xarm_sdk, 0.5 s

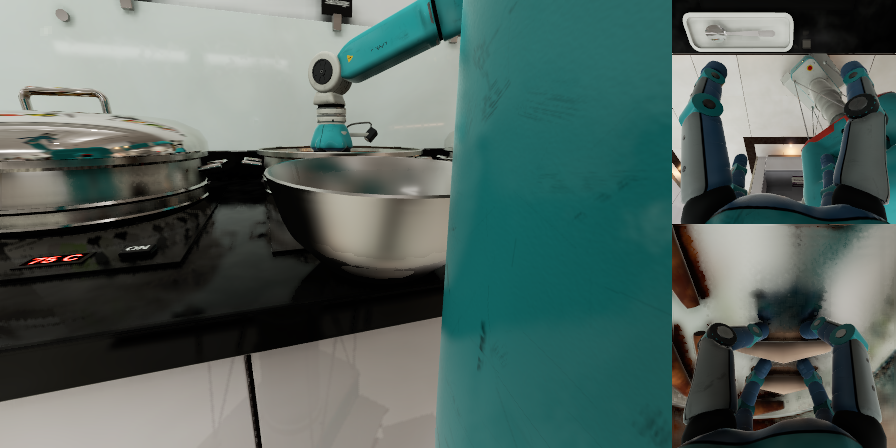R 417 -574 891, 0 -1 -100, 1 100 -1, 44, tips 0 -29 123, 29 0 123, 0 29 123, -28 0 123. L 419 -2 1173, 0 0 -100, 0 -100 0, 126, tips 0 73 123, 73 0 123, 0 -73 123, -73 0 123. Camera 124 -81 992, 47 -82 -31, -87 -50 0
right.set_servo_cartesian([417.2, -573.5, 890.6, -179.7, 0.0, 179.6])
right.set_gripper_position(296)
right.move_thumb(0.0, -28.7, 122.8)
right.move_index(29.5, 0.0, 122.8)
right.move_middle(0.0, 28.7, 123.1)
right.move_ring(-28.5, 0.0, 123.4)
left.set_servo_cartesian([419.0, -1.6, 1173.3, 180.0, 0.1, 0.0])
left.set_gripper_position(850)
left.move_thumb(0.0, 72.7, 123.1)
left.move_index(72.8, 0.0, 123.1)
left.move_middle(0.0, -72.8, 123.1)
left.move_ring(-72.8, 0.0, 123.1)

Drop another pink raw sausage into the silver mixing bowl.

right.set_servo_cartesian([416.6, -573.2, 889.2, -179.7, 0.1, 179.6])
right.set_gripper_position(255)
right.move_thumb(0.0, -27.7, 123.4)
right.move_index(27.4, 0.0, 123.5)
right.move_middle(0.0, 26.9, 123.0)
right.move_ring(-27.5, 0.0, 123.3)
left.set_servo_cartesian([418.8, -1.5, 1173.4, 180.0, 0.1, 0.0])
